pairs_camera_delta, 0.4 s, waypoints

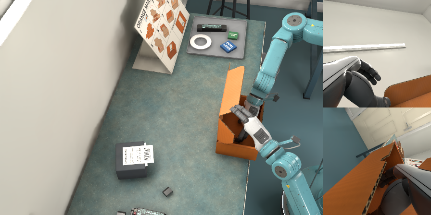R 316 94 1524, -30 53 79, -24 76 -60, 77, tips 11 -1 124, 19 92 125, 4 91 125. L 258 22 1247, -40 -44 81, 55 59 59, 42, tips 15 -18 125, 21 -76 125, 4 -75 125. Base. Camera 2114, -5 -59 -80

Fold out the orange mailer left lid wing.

R: position x=+5 y=-41 z=-31 rotation rx=+0.0 ry=+0.3 rz=-0.5 grip=-6 thumb thumb_x=+5 thumb_y=+4 thumb_z=+1 index index_x=+2 index_y=-1 index_z=+0 | L: position x=+42 y=+18 z=+16 rotation rx=-13.0 ry=-0.4 rz=+10.1 grip=-11 thumb thumb_x=+0 thumb_y=-6 thumb_z=-1 index index_x=+0 index_y=+4 index_z=+1 middle middle_x=+0 middle_y=+5 middle_z=+0 | base forward=+0 left=+0 turn_left=+0.0
